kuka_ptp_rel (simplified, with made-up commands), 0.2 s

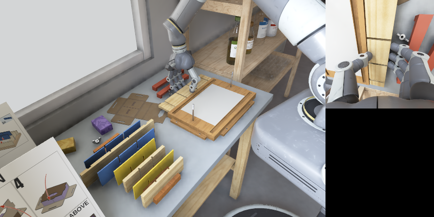R joints -3 53 -3 85 -16 61 -31, 640 -3 37, -17 -5 -98, 95 26 -18, 45, tips 0 -33 175, 30 36 179, 0 36 179, -30 36 178. Torso joints 805. Camera -114 569 675, 67 -39 -62, -55 -83 -6

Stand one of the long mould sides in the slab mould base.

PTP_REL {A1 -0.42, A2 0.60, A3 -0.37, A4 -2.15, A5 -1.37, A6 3.98, A7 -1.05}
GRIP(48.0)
SET_thumb({thumb_x 0.0, thumb_y -1.2, thumb_z 0.5})
SET_index({index_x 0.0, index_y -1.2, index_z -0.7})
SET_middle({middle_x 0.0, middle_y -1.1, middle_z -0.7})
SET_ring({ring_x 0.0, ring_y -1.0, ring_z 0.3})
